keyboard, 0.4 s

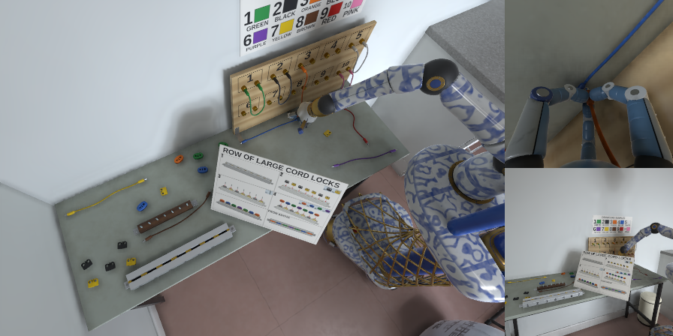R 240 988 700, -26 88 40, -55 -47 69, 5, tips 0 -9 131, 10 4 132, -10 5 132. Base. Camera 1016, 4 91 41, 100 -4 0

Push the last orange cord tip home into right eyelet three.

> d2 r2 w1 i1 q2 l1 x5
